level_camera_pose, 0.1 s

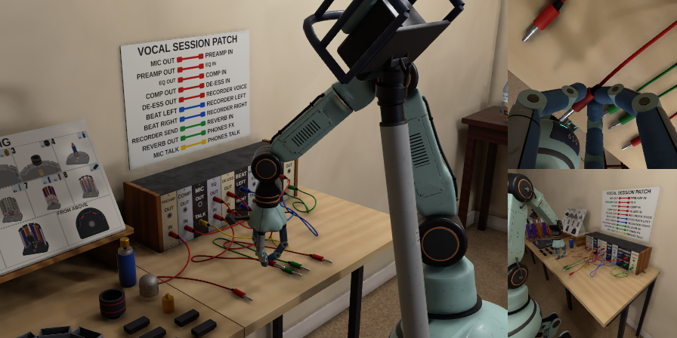R 31 714 1341, 0 100 0, 38 0 92, 6, tips 0 -15 146, 8 7 144, -5 6 143. Base. Camera 782, 0 33 94, 100 0 0
R508679585500600500538500592006t500500500i500500500m500500500 B500500500

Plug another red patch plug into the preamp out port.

R504672588500600500502500600018t501532478i478479479m513478485
